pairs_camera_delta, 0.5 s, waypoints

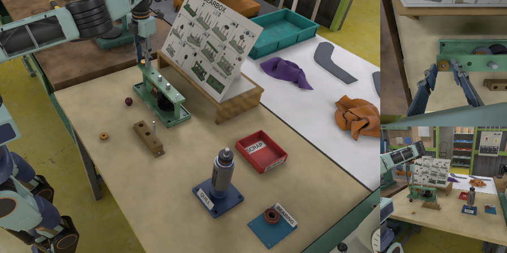R -188 -272 1218, -5 70 71, 76 49 -42, 37. Base. Camera 826, 5 -70 -71

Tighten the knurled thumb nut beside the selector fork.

position x=+0 y=+0 z=+0 grip=-37
